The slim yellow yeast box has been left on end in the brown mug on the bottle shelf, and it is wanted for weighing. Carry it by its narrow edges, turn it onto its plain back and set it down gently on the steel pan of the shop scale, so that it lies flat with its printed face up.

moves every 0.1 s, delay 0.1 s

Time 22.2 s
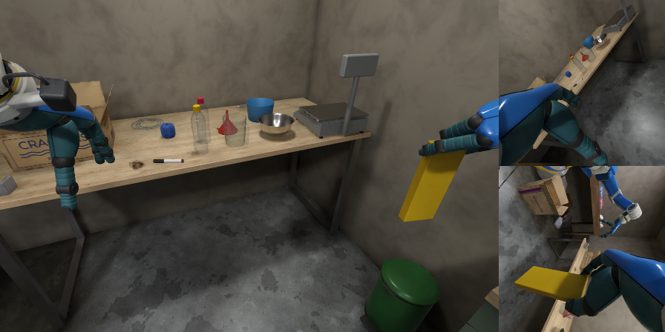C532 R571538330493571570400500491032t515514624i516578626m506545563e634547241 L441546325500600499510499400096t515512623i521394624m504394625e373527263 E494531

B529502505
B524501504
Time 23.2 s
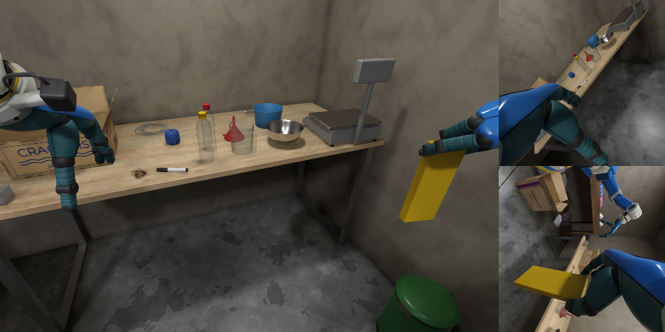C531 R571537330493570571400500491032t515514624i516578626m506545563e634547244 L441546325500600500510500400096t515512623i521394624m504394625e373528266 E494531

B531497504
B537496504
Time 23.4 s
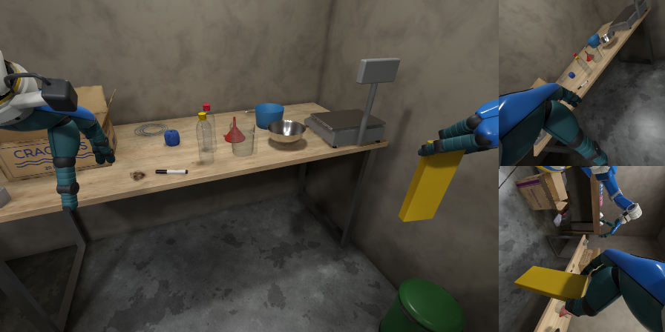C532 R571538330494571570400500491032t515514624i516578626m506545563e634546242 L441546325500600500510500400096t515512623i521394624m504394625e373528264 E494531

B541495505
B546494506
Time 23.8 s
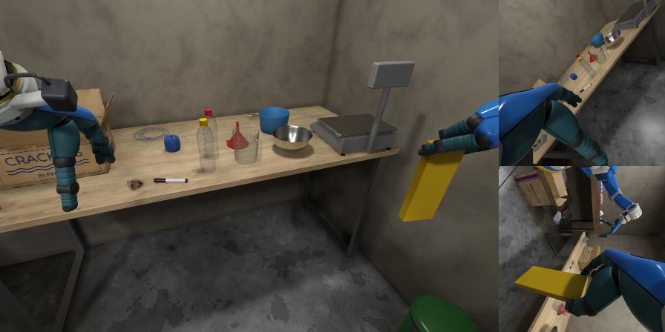C531 R571538330494571570400500491032t515514624i516578626m506545563e634546242 L441546325500600500510500400096t515512623i521394624m504394625e373528264 E494531

B560494507
B562493508
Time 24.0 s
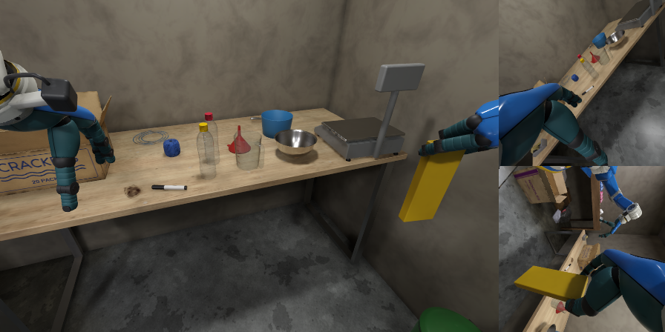C531 R571538330493571571400500491032t515514624i516578626m506545563e633547245 L441546325500600500510500400096t515512623i521394624m504394625e373528266 E494531

B567492508
B569492508
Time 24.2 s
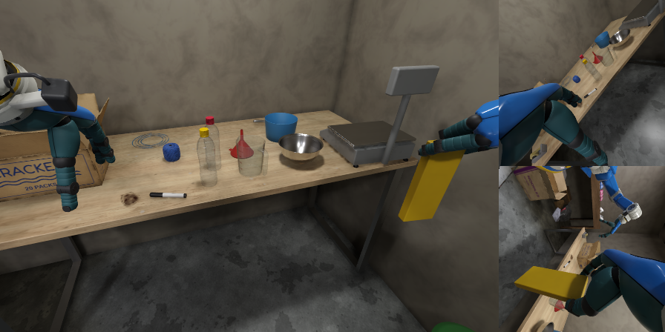C532 R571538330494571570400500491032t515514624i516578626m506545563e634546240 L441546325500600500510500400096t515512623i521394624m504394625e373528262 E494531

B570493508
B572492509
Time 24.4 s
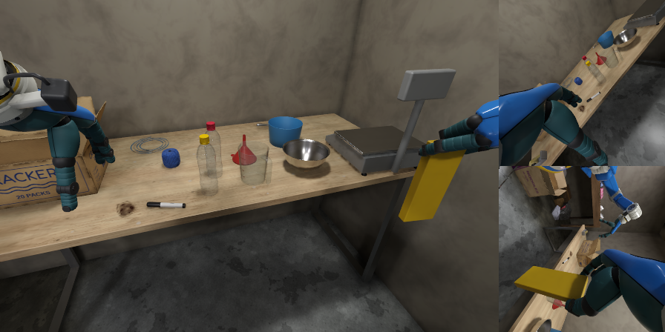C532 R571538330493571570400500491032t515514624i516578626m506545563e634546240 L441546325500600500510500400096t515512623i521394624m504394625e373528262 E494531

B573492509
B575492509
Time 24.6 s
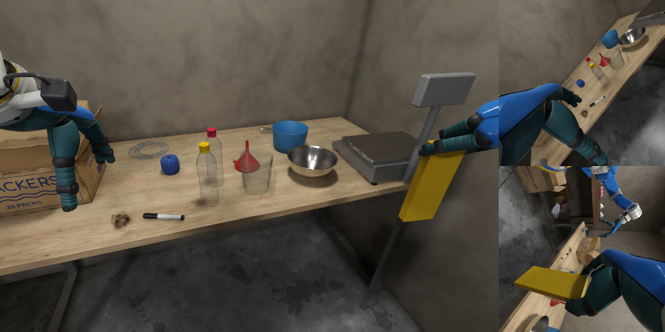C532 R571538330493571570400500491032t515514624i516578626m506545563e633547240 L441546325500600500510500400096t515512623i521394624m504394625e373528262 E494531

B575492509
B573491509
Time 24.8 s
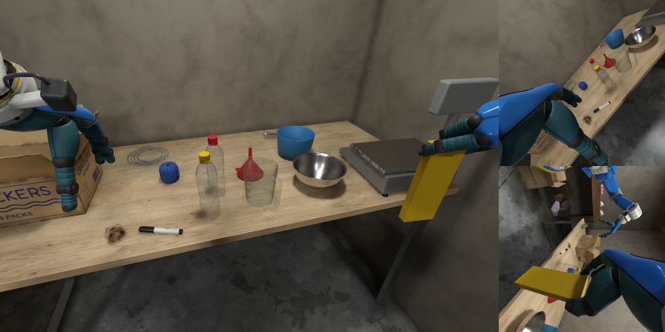C532 R571538330493571570400500491032t515514624i516578626m506545563e633547240 L441546325500600500510500400096t515512623i521394624m504394625e373528262 E494531

B572492508
B572492508
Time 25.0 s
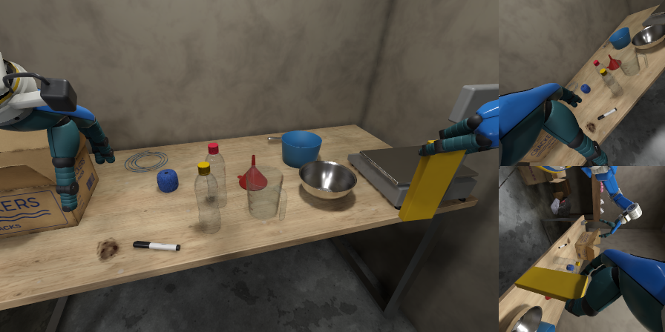C532 R571538330494571570400500491032t515514624i516578626m506545563e634546239 L441546325500600499510499400096t515512623i521394624m504394625e373527261 E494531

B570492509
B567493509
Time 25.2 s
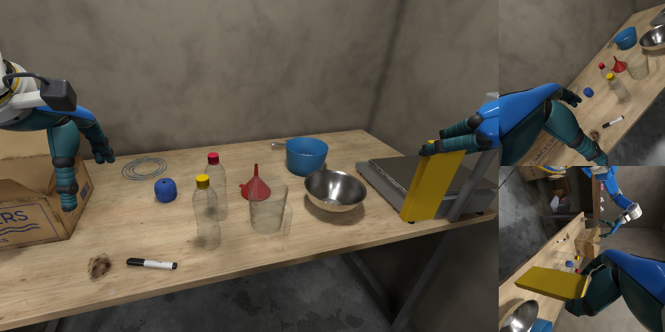C532 R571538330493571570400500491032t515514624i516578626m506545563e633547240 L441546325500600500510500400096t515512623i521394624m504394625e373528262 E494531

B564493508
B560493507
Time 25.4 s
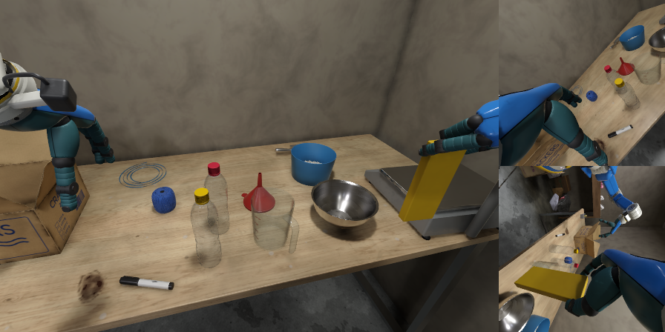C532 R571538330493571570400500491032t515514624i516578626m506545563e633547240 L441546325500600500510500400096t515512623i521394624m504394625e373527261 E494531

B557493506
B553494506
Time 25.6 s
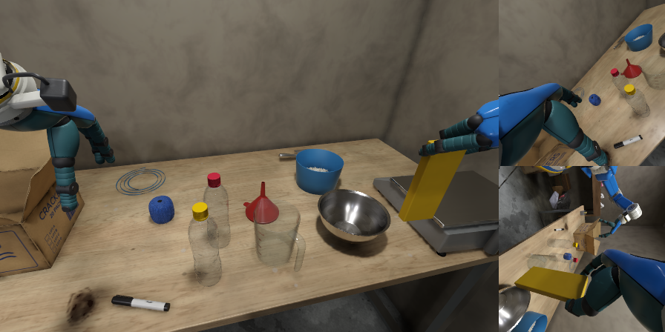C532 R571538330493571570400500491032t515514624i516578626m506545563e634547243 L441546325500600499510499400096t515512623i521394624m504394625e373527264 E494531

B548495506
B544495505
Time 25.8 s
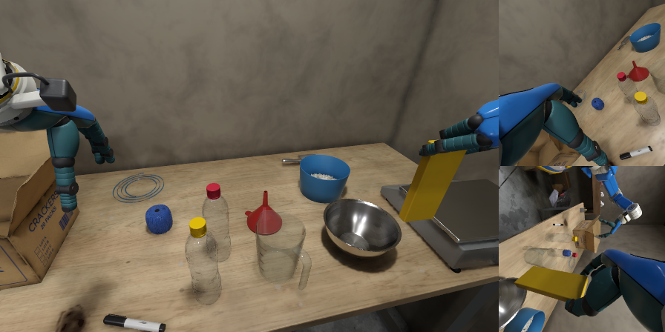C532 R571538330493571570400500491032t515514624i516578626m506545563e633547243 L441546325500600500510500400096t515512623i521394624m504394625e373527265 E494531

B538496505
B532496504
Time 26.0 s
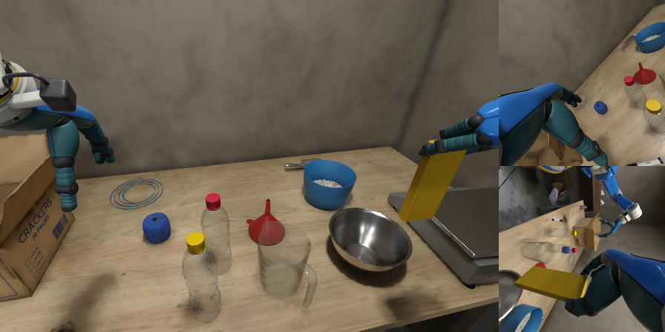C532 R571538330493571570400500491032t515514624i516578626m506545563e633547241 L441546325500600500510500400096t515512623i521394624m504394625e373527263 E494531

B527497503
B521498503
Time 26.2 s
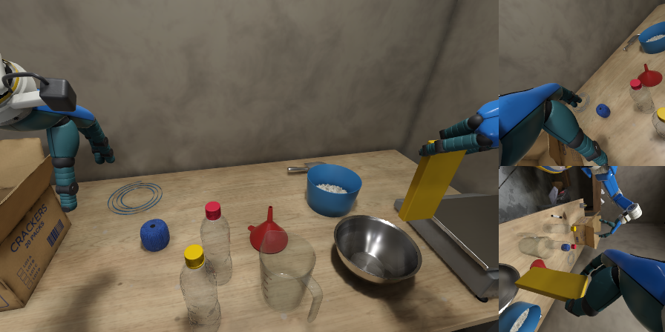C532 R571538330493571570400500491032t515514624i516578626m506545563e634547241 L441546325500600499510499400096t515512623i521394624m504394625e373527263 E494531

B516498502
B510499501
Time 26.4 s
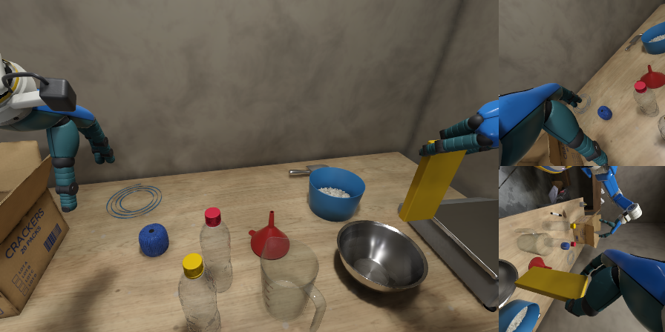C532 R571538330493571570400500491032t515514624i516578626m506545563e633547242 L441546325500600500510500400096t515512623i521394624m504394625e373527264 E494531

hold
hold
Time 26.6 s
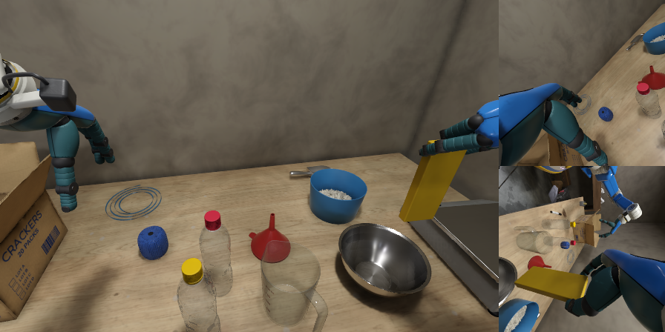C532 R571538330493571570400500491032t515514624i516578626m506545563e634547243 L441546325500600499510499400096t515512623i521394624m504394625e373527264 E494531

hold
hold
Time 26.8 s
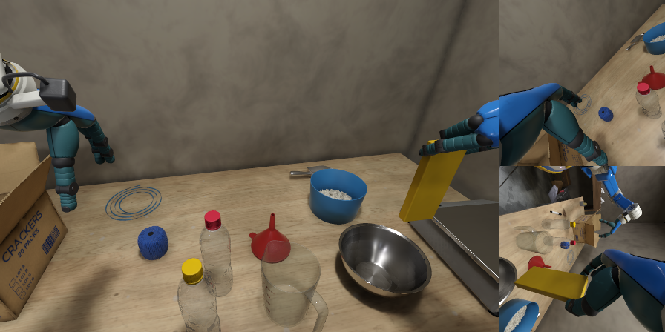C532 R571538330493571570400500491032t515514624i516578626m506545563e634547244 L441546325500600500510500400096t515512623i521394624m504394625e373527265 E494531

hold
hold
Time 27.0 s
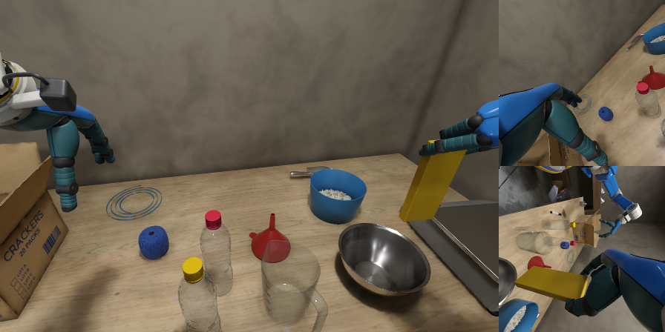C532 R571537330493571570400500491032t515514624i516578626m506545563e634547244 L441546325500600500510500400096t515512623i521394624m504394625e373527266 E494531

hold
hold
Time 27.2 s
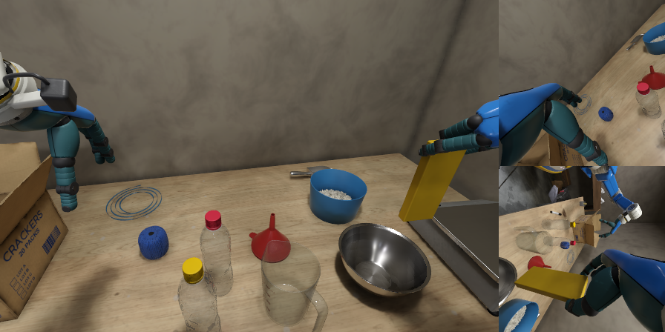C532 R571538330493571570400500491032t515514624i516578626m506545563e634547244 L441546325500600500510500400096t515512623i521394624m504394625e373527265 E494531

hold
E497500
